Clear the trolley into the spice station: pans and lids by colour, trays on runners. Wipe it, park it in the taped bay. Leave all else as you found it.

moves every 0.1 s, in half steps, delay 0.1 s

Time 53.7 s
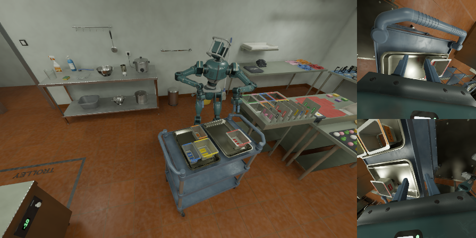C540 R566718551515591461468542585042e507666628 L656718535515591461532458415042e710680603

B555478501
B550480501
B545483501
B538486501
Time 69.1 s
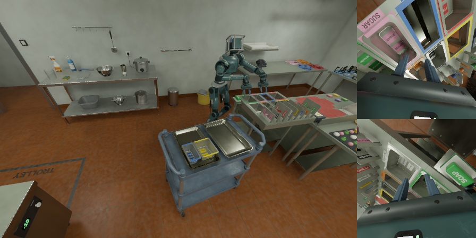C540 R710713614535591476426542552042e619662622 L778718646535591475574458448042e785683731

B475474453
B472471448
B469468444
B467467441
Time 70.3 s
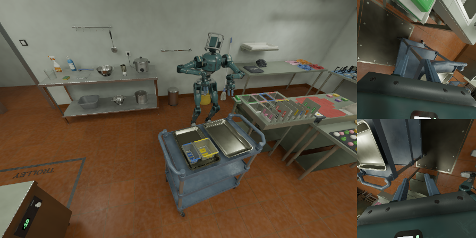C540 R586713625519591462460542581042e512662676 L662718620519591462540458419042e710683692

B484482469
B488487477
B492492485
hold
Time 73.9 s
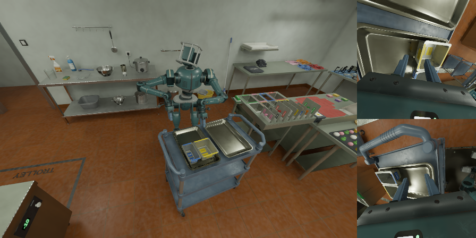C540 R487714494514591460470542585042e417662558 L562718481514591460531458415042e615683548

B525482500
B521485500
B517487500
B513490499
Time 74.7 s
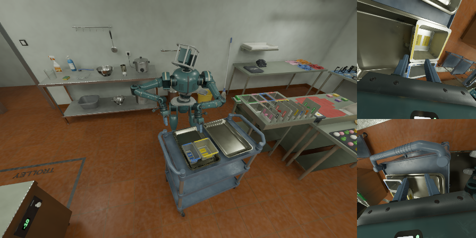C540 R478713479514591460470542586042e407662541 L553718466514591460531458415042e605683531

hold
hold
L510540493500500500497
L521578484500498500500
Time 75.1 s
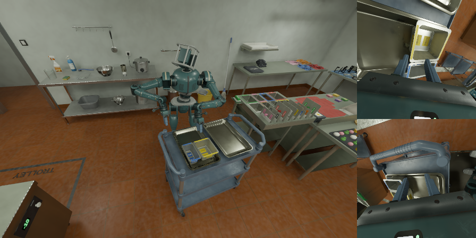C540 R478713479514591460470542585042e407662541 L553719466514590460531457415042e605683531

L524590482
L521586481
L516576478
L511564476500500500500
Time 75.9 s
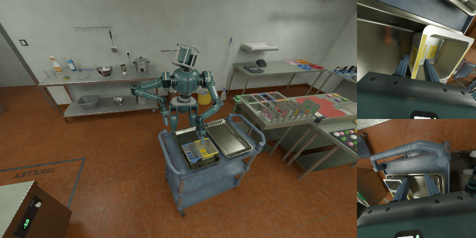C540 R478713479514591460470542585042e407662541 L560747458515591461532458415039e603694535

hold
L500500500500500500461
hold
hold
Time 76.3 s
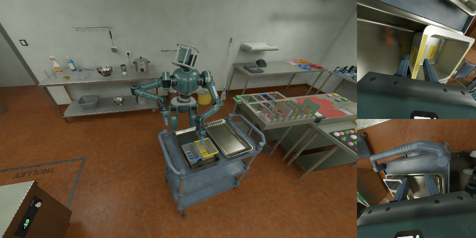C540 R478713479514591460470542585042e407662541 L560747458515591460532458415031e603694535

hold
hold
hold
L500498500
L498488501
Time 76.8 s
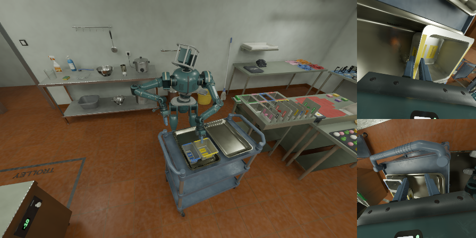C540 R478713479514591460470542585042e407662541 L560747458515591460532458415014e603694535

L499476503
L498470504
L498464504
L499434503
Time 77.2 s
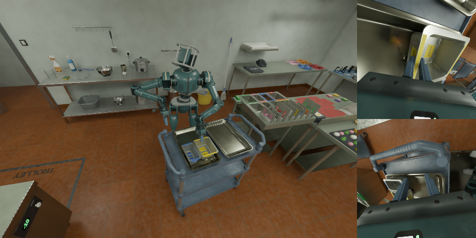C540 R478713479514591460470542585042e407662541 L559743459514591461532459415013e604692534

R505500497 L499404506e516456487
R532504484 L498390508
R563508469 L503394515499502498500
R578508462 L524418534500510500500
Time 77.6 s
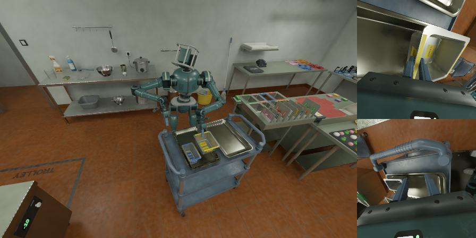C540 R483714477514591460470542586042e413663535 L559722461514591461531458415013e607682531

R579506461 L547440555501520502500
R578506462 L564460570503526501500
R578508462 L568474575503528501500
R575508461 L569482577503528501500
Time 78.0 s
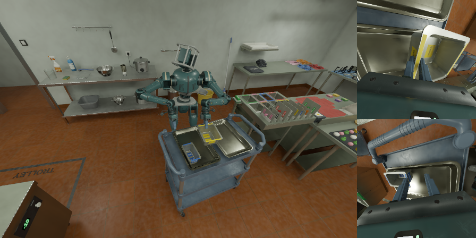C540 R501716468514591461470542586042e428665522 L570709474507592461518460410013e626680540

R575508461498498501500e572496461 L570482579503530501500
R574508464 L569480577502528499500e583486577
R569506467 L563482571502526499500
R544504479499500498500 L538490544502516499500
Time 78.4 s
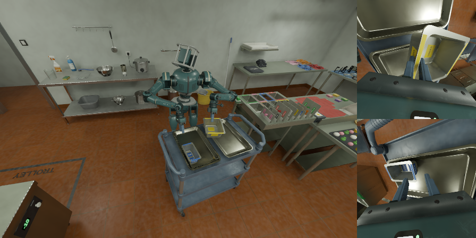C540 R516718460514591461469542585042e441664515 L583706489500592462500462408013e640679552

R515502490 L514498517502506499500
R501500497 L501498502500502500500
hold
hold
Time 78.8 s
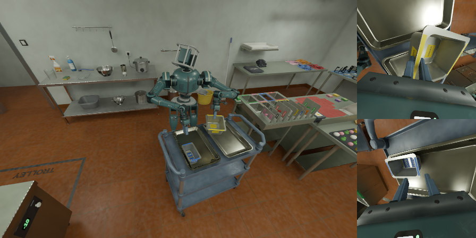C540 R521718457514591460469542585042e447665513 L588705494497593464492464407013e646678559

hold
hold
R506540484500500500497
R514578467
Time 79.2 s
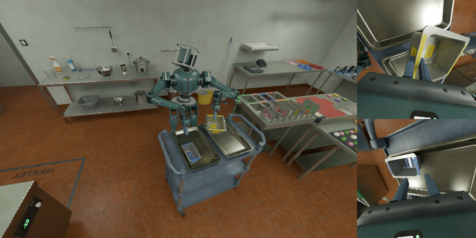C540 R522718457514591460469542585042e447665513 L588705494497593463492463407013e646678559

R516594461
R515588464
R513578468
R512568471
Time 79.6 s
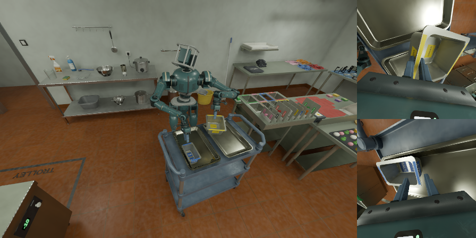C540 R525737449514591461469542585039e455674512 L588705494497593464493463407013e646678559

R509546480
R505524490
hold
R499502498
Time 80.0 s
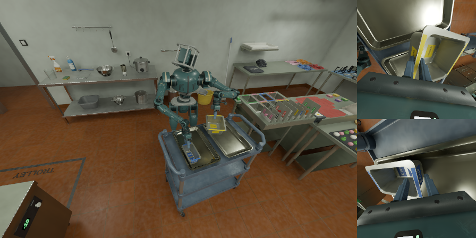C540 R526748445514591460469542585039e462680513 L588705494497593463492463407013e646678559

R500500500500500500461 L500498500497500499500
R500500500
hold
L500498500498500501500
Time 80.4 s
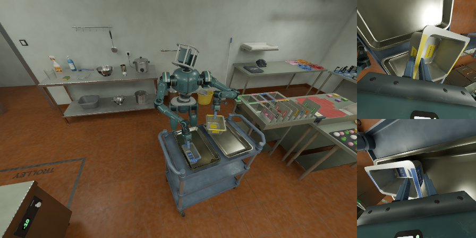C540 R526748445514591460469542585026e462681513 L588705494497593463492463407013e646678559

hold
hold
R500496500
R498486501
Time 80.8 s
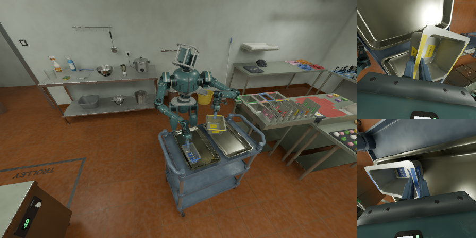C540 R526748445514591460469542585013e462681513 L588705494497593463493463407013e646678559

R498476504
R498472504
R498466504
R499440506e483468496
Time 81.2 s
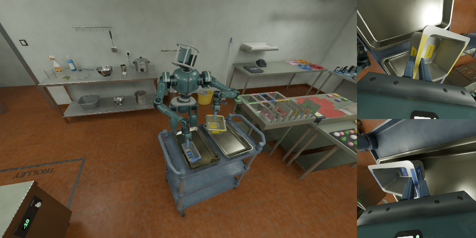C540 R526744445514591461469542585013e461679512 L588705494497593463493463407013e646678559

R497414507e480452494
R497404507e481450496 L499498503
R499408513e486458497
R504416528500504500500e487460499
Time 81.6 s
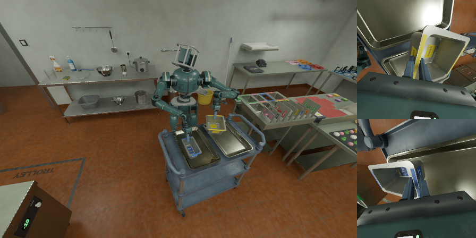C540 R526727446514591461469542585013e457670511 L588705494497593463493463407013e646678559

R511430547500512500500e492460498
R522454567500518500500
R529472581503522501500 L505496504
R529480586503524501500 L529496534
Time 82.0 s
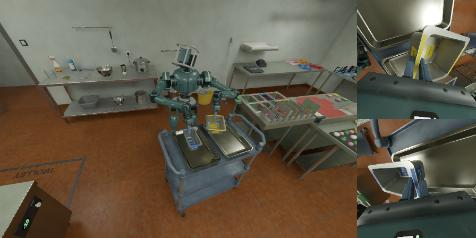C540 R529712459510591460478541589013e456661511 L589705495497593463493463407013e646678560

R530482588503524501500 L554498565
R530482588502524499500 L566498576
R530482588502524499500 L566498576497498499500
R530484583503522501500 L562498574
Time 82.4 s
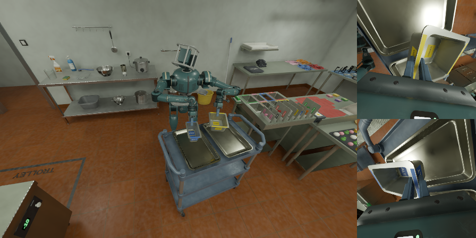C540 R536708478502592461495539592013e462659510 L600705508497593462493462408013e657673580

R528484577503520501500e544482498 L558496567
R518490550500514500500e528490499 L537496543
R506496520e512498500 L515498516498500501500
hold
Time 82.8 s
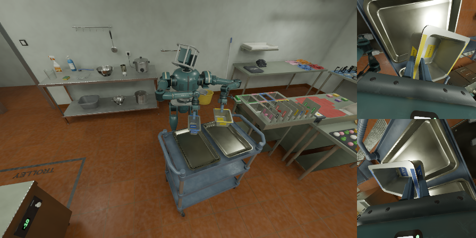C540 R541705491497593462507538592013e468657510 L610705520497592462493462408013e661667596

hold
R500498500500500500500
hold
R500498500
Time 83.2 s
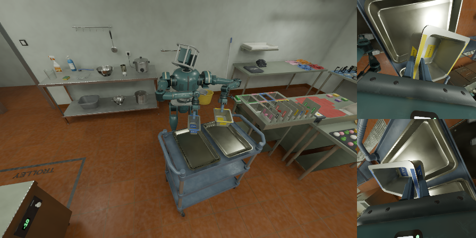C540 R541705492497593463507537593013e468657510 L611705520497592462493462408013e661666597

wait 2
B499501500
B498503500
B497504500
L501498502 B495506500
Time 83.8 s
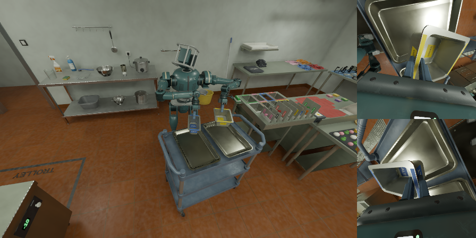C540 R541705492497593463507537593013e468657510 L611705520497592462493462408013e661666598

B494508500
B493509500
R501498502498500501500 B492511500
B490513500
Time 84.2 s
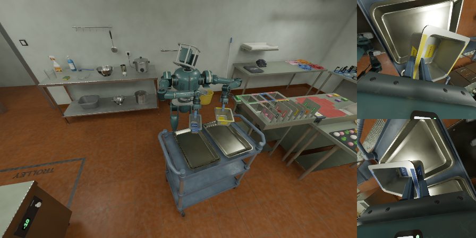C540 R545705496497593463507537593013e473657514 L615705524497592462493462408013e665666602

R500498500 B489514500
B488515499
B487518499
B486519500
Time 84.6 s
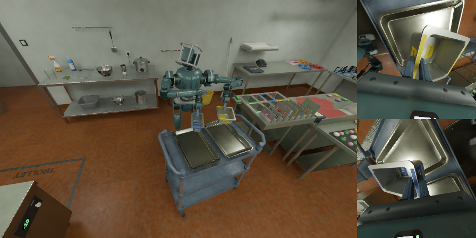C540 R551705501497593463507537593013e479657521 L620705530497592462493462408013e672666608

B484520500
B483522500
B482524500
B481525500
